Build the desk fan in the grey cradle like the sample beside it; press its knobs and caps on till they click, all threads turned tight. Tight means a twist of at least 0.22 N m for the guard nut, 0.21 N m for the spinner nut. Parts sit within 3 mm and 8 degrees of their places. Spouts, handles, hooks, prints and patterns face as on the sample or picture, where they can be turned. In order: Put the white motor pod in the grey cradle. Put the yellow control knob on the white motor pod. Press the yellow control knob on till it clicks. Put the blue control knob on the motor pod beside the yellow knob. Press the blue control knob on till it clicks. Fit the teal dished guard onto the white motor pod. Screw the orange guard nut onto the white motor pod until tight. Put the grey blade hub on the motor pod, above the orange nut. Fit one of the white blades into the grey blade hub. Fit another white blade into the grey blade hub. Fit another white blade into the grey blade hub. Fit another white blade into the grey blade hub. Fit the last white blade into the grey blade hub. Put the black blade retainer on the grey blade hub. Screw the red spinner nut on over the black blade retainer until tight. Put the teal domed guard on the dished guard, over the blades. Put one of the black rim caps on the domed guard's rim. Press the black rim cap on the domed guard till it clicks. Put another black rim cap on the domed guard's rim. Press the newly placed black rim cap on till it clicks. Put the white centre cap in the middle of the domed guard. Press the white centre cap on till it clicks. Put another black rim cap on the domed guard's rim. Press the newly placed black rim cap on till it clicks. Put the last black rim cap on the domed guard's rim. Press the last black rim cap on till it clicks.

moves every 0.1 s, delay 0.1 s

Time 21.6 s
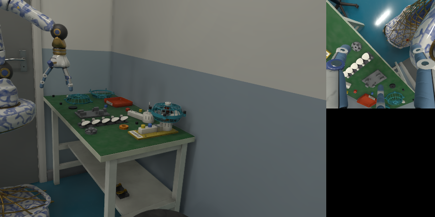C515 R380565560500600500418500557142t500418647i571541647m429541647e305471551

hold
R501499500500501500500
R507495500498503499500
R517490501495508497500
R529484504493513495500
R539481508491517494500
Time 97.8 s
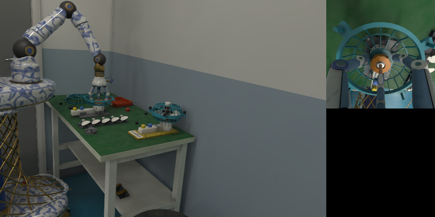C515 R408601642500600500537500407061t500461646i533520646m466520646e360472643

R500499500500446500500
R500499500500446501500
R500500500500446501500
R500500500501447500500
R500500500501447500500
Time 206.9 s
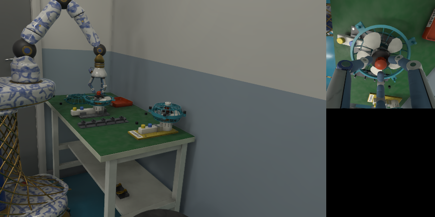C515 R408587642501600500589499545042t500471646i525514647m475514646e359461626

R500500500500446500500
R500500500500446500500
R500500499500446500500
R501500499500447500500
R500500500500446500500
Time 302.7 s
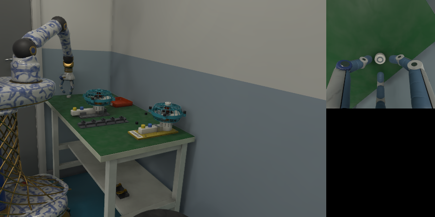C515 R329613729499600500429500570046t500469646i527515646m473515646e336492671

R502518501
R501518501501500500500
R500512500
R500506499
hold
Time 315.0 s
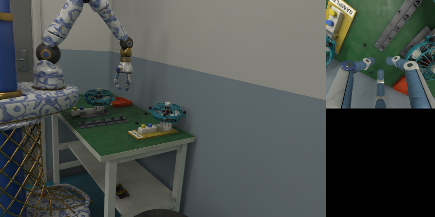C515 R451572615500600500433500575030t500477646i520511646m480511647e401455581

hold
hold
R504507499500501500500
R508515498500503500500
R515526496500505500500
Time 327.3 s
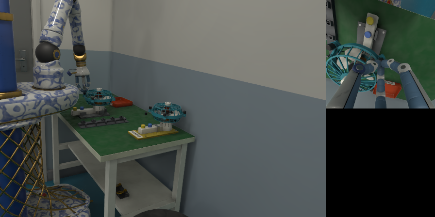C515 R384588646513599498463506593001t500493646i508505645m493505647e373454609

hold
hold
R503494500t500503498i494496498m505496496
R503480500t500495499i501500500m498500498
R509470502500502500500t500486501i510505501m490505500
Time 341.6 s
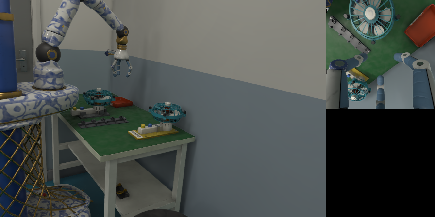C515 R439558645500600501562500579070t500457647i537521647m463521647e389453596

hold
hold
hold
hold
hold
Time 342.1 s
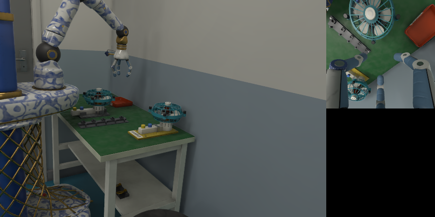C515 R439558645500600501562500579070t500457647i537521647m463521647e389453596

done
